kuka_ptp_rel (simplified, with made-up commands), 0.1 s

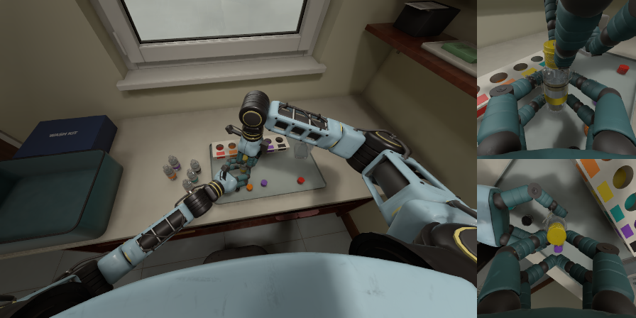R joints 62 33 -68 108 69 -102 109, 425 -94 130, -1 0 -100, 77 -64 0, 17, tips 18 -17 130, 19 17 131, -19 5 127, -19 -5 126. L joints 8 27 -56 108 -4 -17 117, 435 -75 70, 62 -74 -26, -76 -64 1, 25, tips 18 20 130, 19 -21 131, -19 -21 130, -19 21 131. Torso joints 695. Base. Head -8 56. Camera 123 -10 603, 55 -8 -83, -14 -99 0

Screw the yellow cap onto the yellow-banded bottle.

R: PTP_REL {A1 -0.87, A2 -0.79, A3 0.84, A4 0.19, A5 -0.73, A6 -0.85, A7 11.48}
R: GRIP(2.4)
L: PTP_REL {A1 0.04, A2 0.03, A3 -0.01, A4 0.08, A5 0.04, A6 -0.07, A7 0.01}
L: GRIP(10.6)
